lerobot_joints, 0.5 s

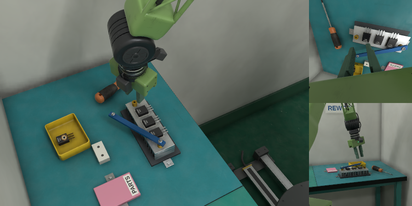R joints -2 34 114 -25 30 -38, 782 -27 116, 7 -20 -98, -87 47 -16, 30. Torso joints 599. Base. Camera 625 533 769, 12 -64 -76, -99 -17 -1
{"j1.pos": -1.8, "j2.pos": 34.5, "j3.pos": 114.4, "j4.pos": -24.5, "j5.pos": 29.7, "j6.pos": -38.0, "grip.pos": 29, "t1.pos": 598.7, "forward.pos": 0.0, "left.pos": 0.0, "turn_left.pos": 0.0}

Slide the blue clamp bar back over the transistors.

{"j1.pos": -6.3, "j2.pos": 34.6, "j3.pos": 118.2, "j4.pos": -64.0, "j5.pos": 27.8, "j6.pos": -28.2, "grip.pos": 29, "t1.pos": 598.7, "forward.pos": 0.0, "left.pos": 0.0, "turn_left.pos": 0.0}
